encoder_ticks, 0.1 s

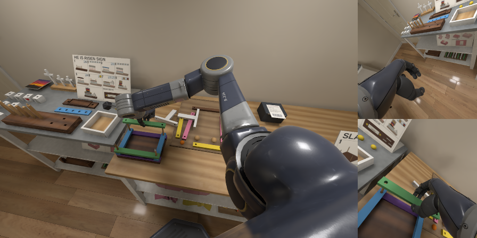R joints 25 97 -107 87 62 -85 111, 566 -160 129, 2 1 -100, 72 -70 1, 19, tips 15 30 124, 24 64 125, 6 64 125, -10 42 56, -22 41 51. L joints 87 56 -49 118 58 -102 12, 386 411 220, 0 0 -100, -99 -17 0, 32, tips 15 -23 124, 23 -70 125, 7 -70 125, -10 -40 66, -22 -39 59. Torso joints 579. Base. Head -34 46. Camera 100 -44 621, 57 -39 -72, -56 -83 0
2332,3152,835,3039,2748,1083,3315,19,15,30,124,24,64,125,6,64,125,-10,42,56,-22,41,51,3040,2687,1490,3389,2709,890,2189,32,15,-23,124,23,-70,125,7,-70,125,-10,-40,66,-22,-39,59,579,0,0,2048,1657,2572

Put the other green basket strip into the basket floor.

2330,3143,831,3038,2741,1087,3320,4,17,50,117,23,53,122,5,54,122,-10,42,56,-21,41,51,3040,2687,1490,3389,2709,890,2189,32,15,-23,124,23,-70,125,6,-71,125,-10,-40,66,-21,-39,58,579,0,0,2048,1657,2572
